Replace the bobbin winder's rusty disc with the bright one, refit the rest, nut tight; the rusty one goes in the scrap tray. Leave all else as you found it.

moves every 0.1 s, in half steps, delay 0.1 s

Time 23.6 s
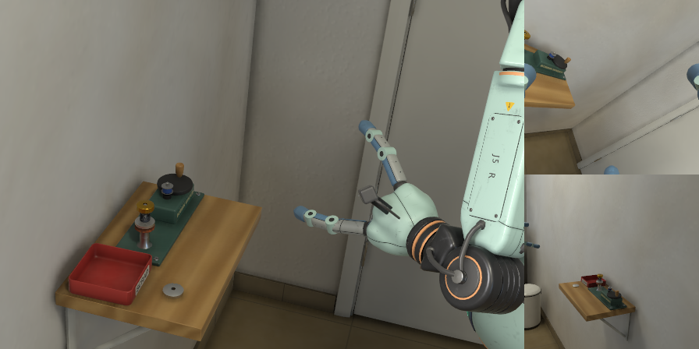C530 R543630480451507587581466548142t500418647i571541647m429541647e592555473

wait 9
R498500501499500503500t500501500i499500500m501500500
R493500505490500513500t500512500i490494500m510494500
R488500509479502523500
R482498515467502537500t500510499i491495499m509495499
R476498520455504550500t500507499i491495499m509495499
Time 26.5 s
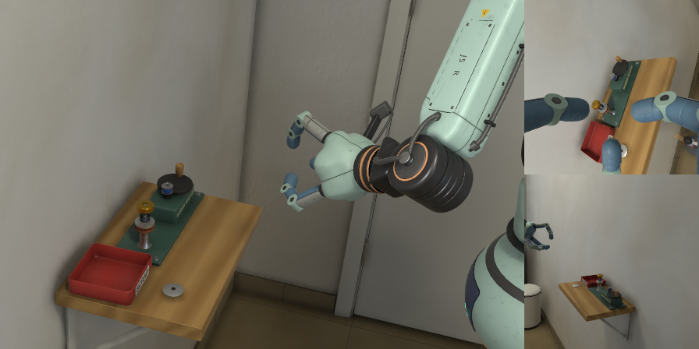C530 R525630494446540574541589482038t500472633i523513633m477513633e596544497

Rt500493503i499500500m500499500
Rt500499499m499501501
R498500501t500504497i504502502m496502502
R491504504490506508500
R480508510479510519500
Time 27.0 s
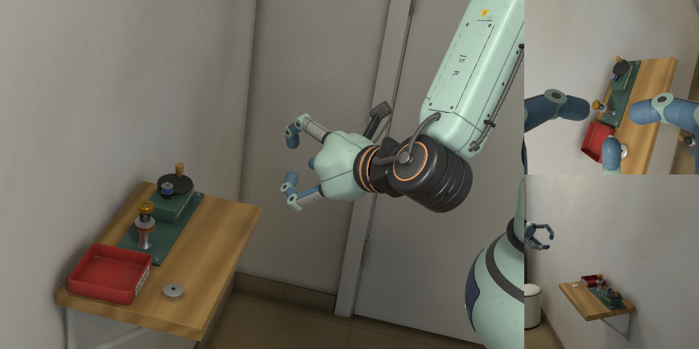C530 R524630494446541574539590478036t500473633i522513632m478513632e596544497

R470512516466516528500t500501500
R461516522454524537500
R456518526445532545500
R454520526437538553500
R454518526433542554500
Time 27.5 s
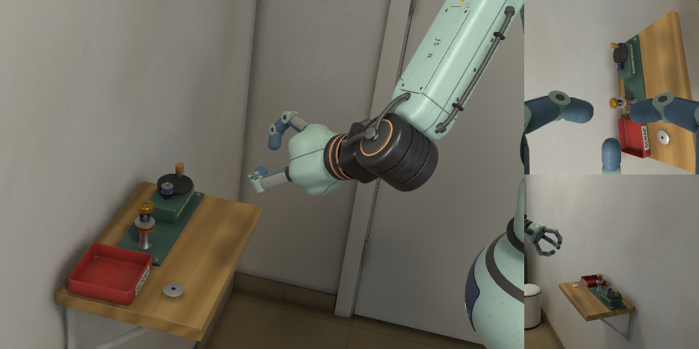C530 R515634499447551567503581441036t500474633i522513632m477513633e594543500

R456516524432544550500
R459516522433546548500
R461516522433550548500
R465514520433552543500
R467512519432554541500
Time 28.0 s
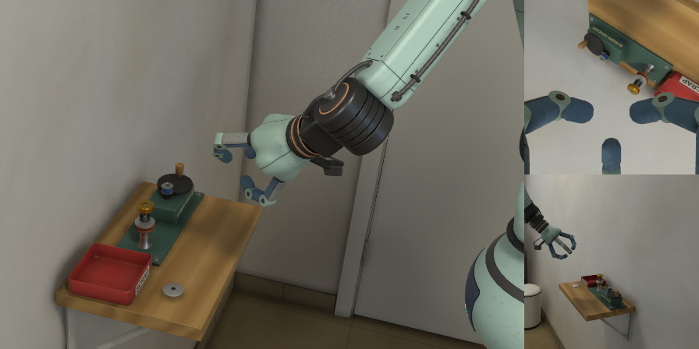C530 R503640505447566552440513421036t500474633i522513632m477513633e593543508

R469512519432556540500
R468512517433558537500
R470512516435560532500
R472512517434562530500
R472510517434564528500
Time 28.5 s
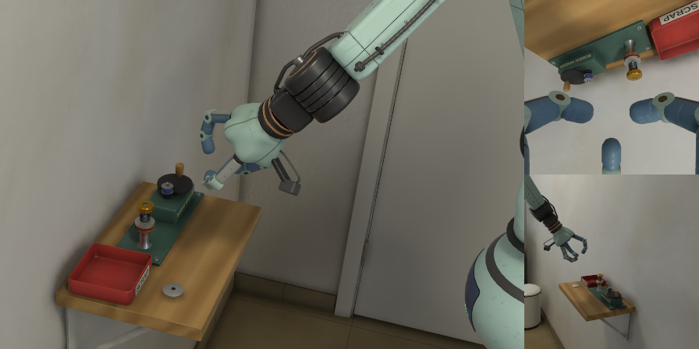C530 R495643509448576538415457469036t500474633i522513632m477513633e592543512

R474510517434564524500
R475510514435566521500
R475510514434568519500
R475510514436568517500
R478510515436568512500
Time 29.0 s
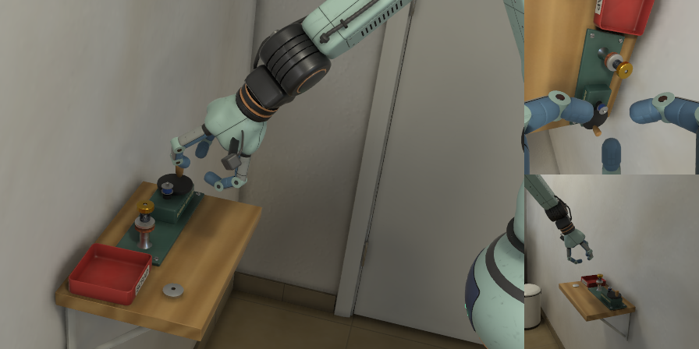C530 R488647513450584518437450559036t500474633i522513632m477513633e589544517

R479508512439568509500
R481506512444564505500
R485506510451554502500
R487506510460546501500
R490504506470536501500
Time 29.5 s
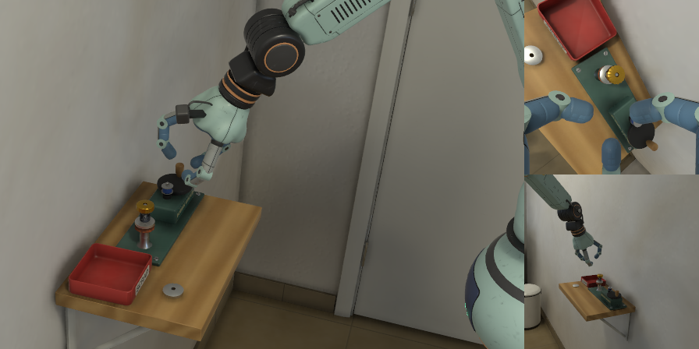C530 R483648516452588503484488598036t500474633i522513632m477513633e585546520

R493504503478526500500
R498502501487514499500
hold
hold
R500500500
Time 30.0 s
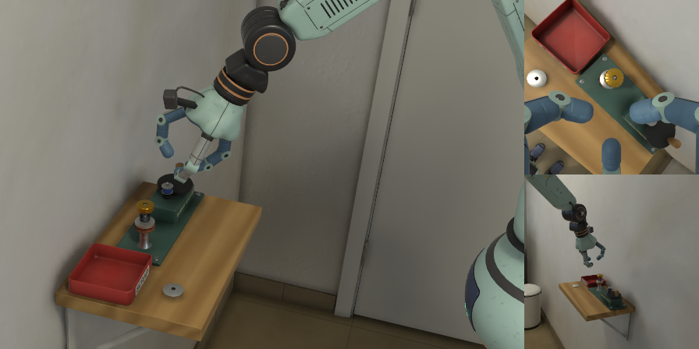C530 R482649516453588499496499600036t500474633i522513632m477513633e585547521

R498500501t500499500i502501500m499501500
R486506501502500489500
R472514500501500474500
R461520498500500466500
R459524499501500463500
R463528499501500463500
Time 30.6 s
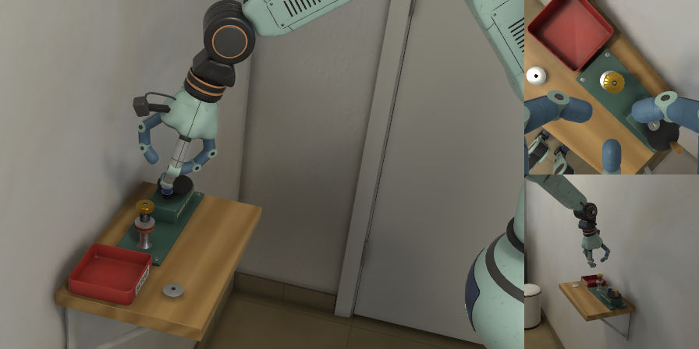C530 R475653516474597500496499600039t500473633i524514632m476514633e571557520

R465536499500500466500
R472546500501500470500
R478554500501500474500
R489548500500500483500
R496536500
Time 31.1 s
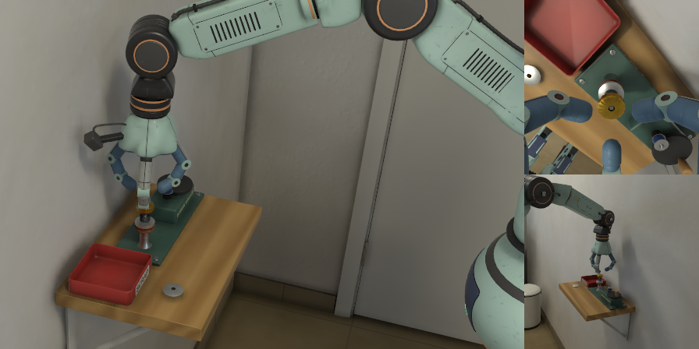C530 R470665516500600500496500600039t500473633i524514632m476514633e553578519

R500528500
R502526499
R500518500
hold
hold
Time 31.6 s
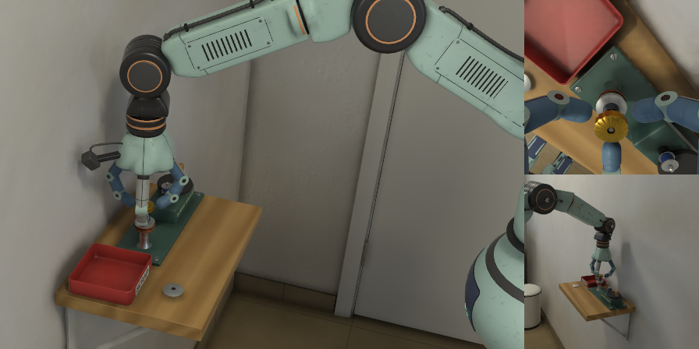C530 R470670516500600500496500600039t500473633i524514632m476514633e552581519

R500500500
Rt500504500i497498500m503498500
R500500500t500506500i491495500m504497500
R501498502m504497500
Rt500503500i496498500m504498500
R500498500500498500500t500502500i497498500m505498500
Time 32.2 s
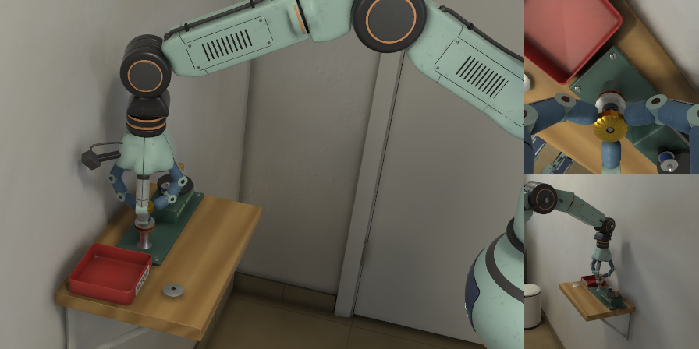C530 R470670516500600500496500600027t500478633i517510633m481511633e552580519

Rt500499499i498499499m502499499
R500500500500498500500t500504497i492495495m507496496
R500500500500496500500t500507495i487493491m511494492
R500500500500494500500t500510494i485491489m514492490
R500498500501462502500
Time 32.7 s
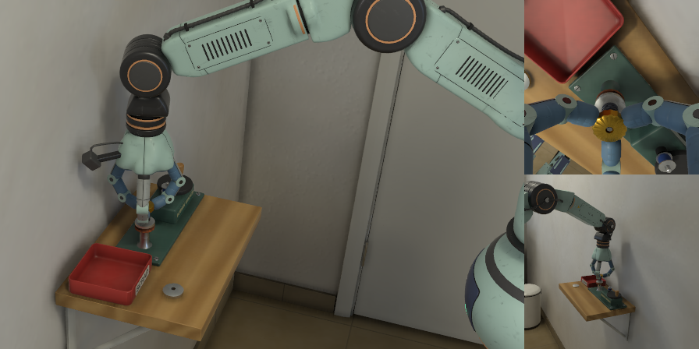C530 R470670516500600500493500600022t500480631i515509632m483509631e552580519

R500498500501422502500
R500498500500400500500
R502498499500396500500t500510494i485491489m515493490
R502498499500394500500t500512493i483489487m517492488
R502498499500394500500t500513492i481488484m518491486
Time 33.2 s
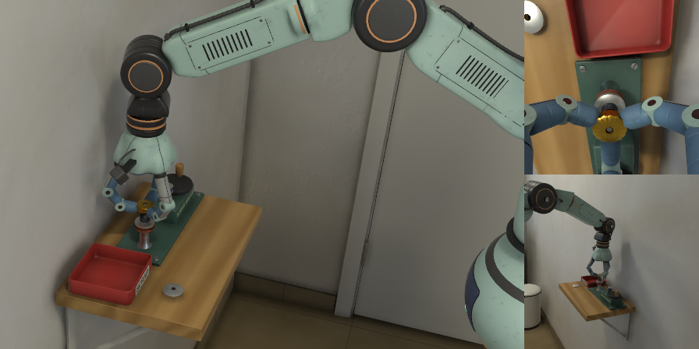C530 R469670516500600500420499559021t500480631i515509632m484509631e552580519

R501498502500396500500
R501498502500396500500
R501498502500394500500
R501498502500396500500
R501496504500396500500
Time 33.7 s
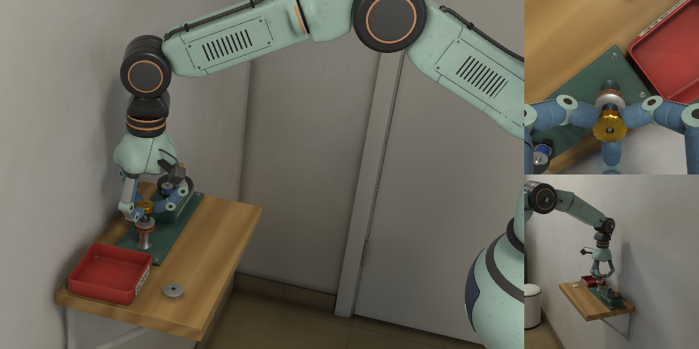C530 R469670515500600500403500476021t500480631i515508631m484509631e552580519

R501496504500396500500
R500498504500396500500
R500498504501396502500
R500496504501394502500
R500496504500394500500
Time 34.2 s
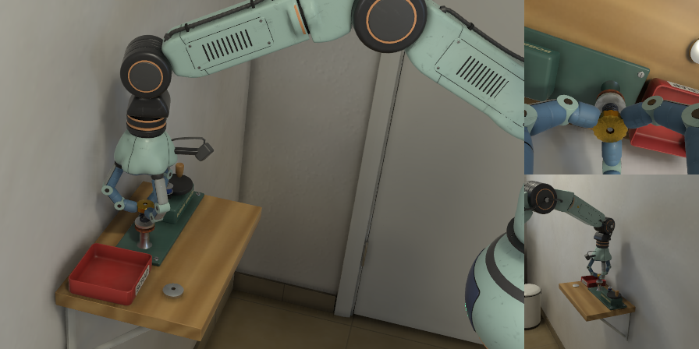C530 R470670515500600500475500403021t500480631i515509632m484509631e552580519

R500498504500396500500
R498498505499396503500
R497496503499396503500
R497496503500396500500
R497498503500394500500
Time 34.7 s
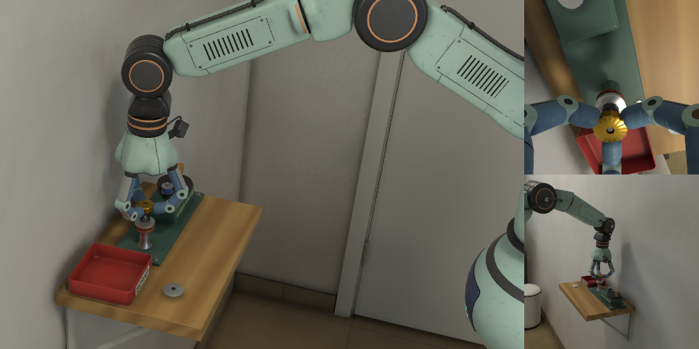C530 R470670515501600500566499424021t500481631i515509632m484509631e552580519

R497498503501396502500t500510494i483489486m515491489
R497496503501428502500t500504498i492495495m507496496
R496496501500466500500t500499500i500500501m500500501
R496498501500488500500t500497500i502501500m499501500
Rt500495499i504501499m497502499
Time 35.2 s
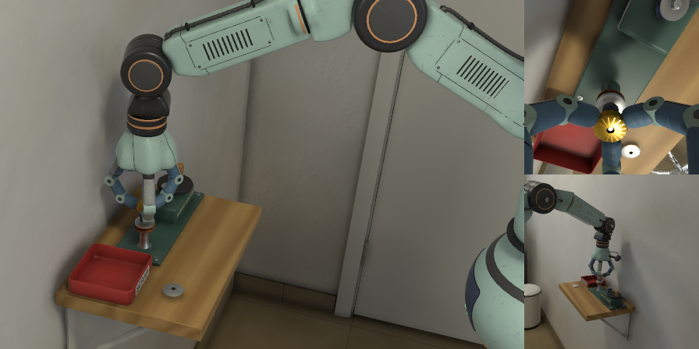C530 R470670516501600500595500470025t500479631i516511633m482510632e552580519

Ri503501499
Rt500498500
R500500500500504500500
R500500500500536500500t500500501i502501500m499501500
R500500500500576500500t500500501i503501500m498501501
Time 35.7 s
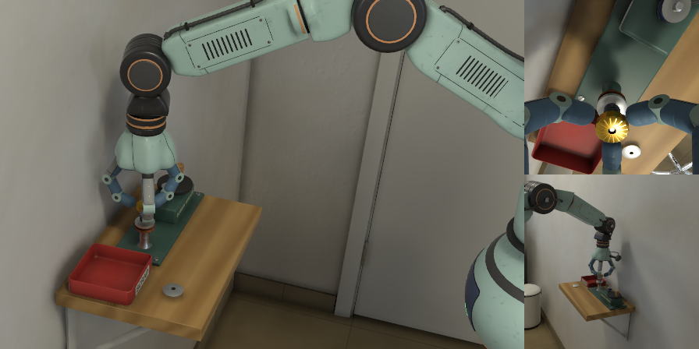C530 R470670516500600500592500460031t500475631i519512632m480512631e552580519

R500500500500596500500
R500500500500602500500i502501501
R500500500500602500500t500499501m499500501
R500500500500604500500
R500500500500604500500
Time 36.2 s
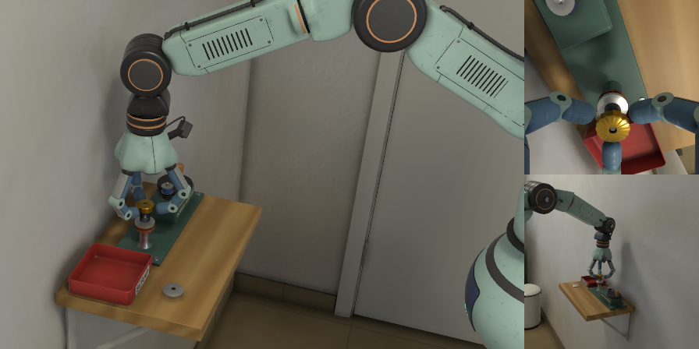C530 R470670516500600500522500402035t500474633i522513633m478513632e552580519

R500500500500602500500
R500500500500602500500
R500500500500602500500
R500500500500604500500
R500500500500604500500
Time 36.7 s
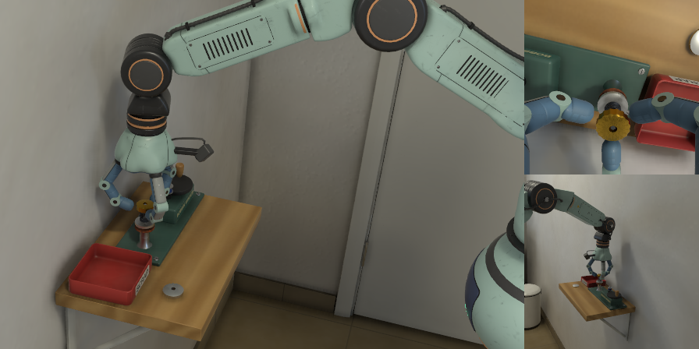C530 R470670516500600500432500427035t500474633i522513633m478513633e552580519

R500500500500602500500
R500500500498604501500
R500500500498604501500
R500500500499602498500
R500500500499602498500
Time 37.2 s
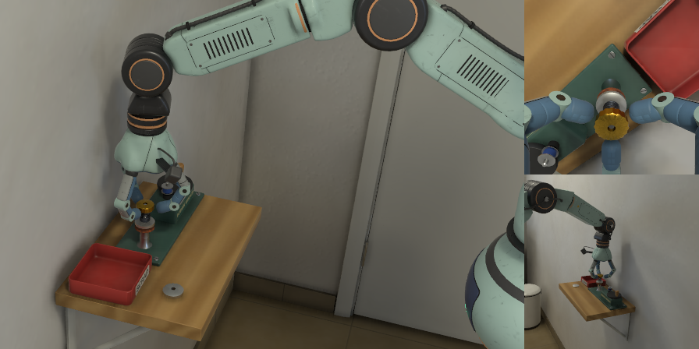C530 R470670516500600500400500504035t500474633i522513633m478512633e552580519

R500500500500604500500
R500500500500602500500
R500500500500604500500
R500500500500604500500
R500500500500602500500t500504500i497498500m503498500
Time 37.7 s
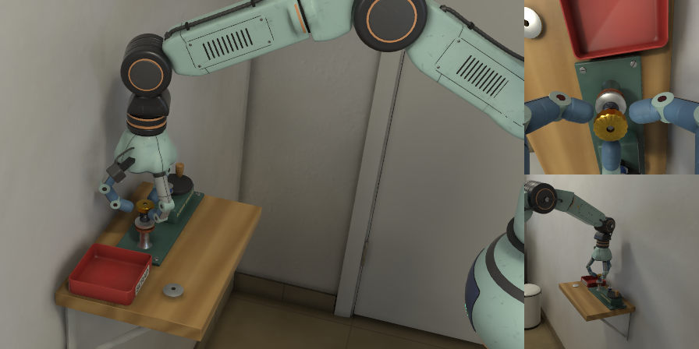C530 R470670516500600500446500584035t500474633i522513633m478512633e552580519

R500500500500578500500t500506500i496497500m504498500
R500500500500548500500i495497500m504498500
R500500500500524500500t500504500i495497500m504498500
R500500500500510500500t500500499i498499499m502499499
Rt500504496i493497495m507496495
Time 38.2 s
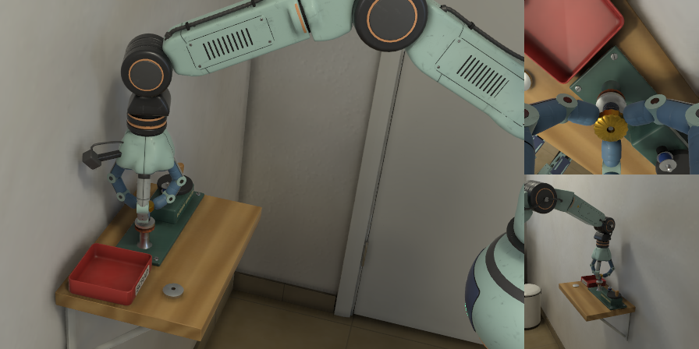C530 R470670516500600500495500600025t500479633i517510633m482510633e552580519

Rt500509493i487493490m513493490
R500500500500466500500t500512492i484491488m516491488
R500498500500422500500t500511494m514491490
R500496500500400500500t500510494i487492490m514492490
R500496500500394500500
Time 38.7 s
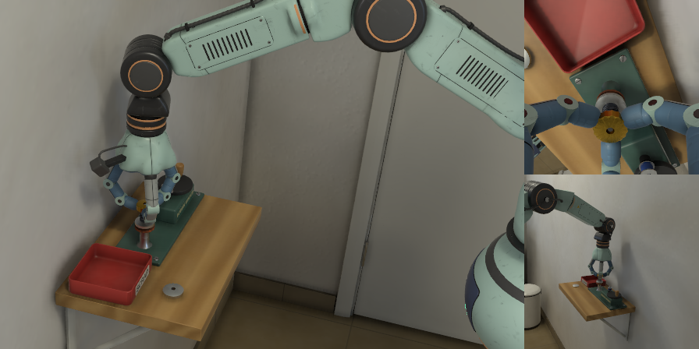C530 R469670516500600500451500587021t500480631i515509631m484509631e552580519

R500496500500394500500
R501496502501394502500
R501498502501394502500
R501498502500394500500
R501496502500394500500
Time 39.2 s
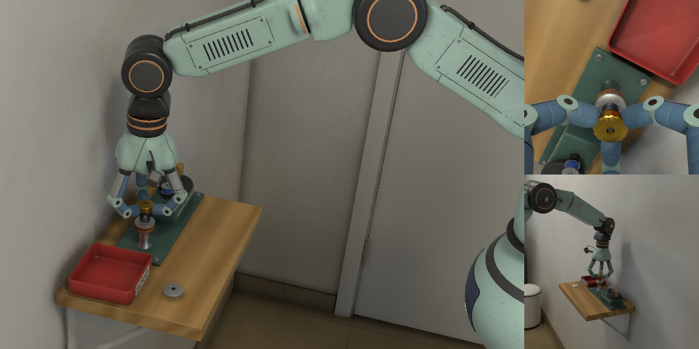C530 R469670516500600500400500507021t500480631i516509631m484509631e552580519

R501496502500396500500
R501498502500396500500
R501498502500394500500
R499496503500394500500
R499496503500394500500
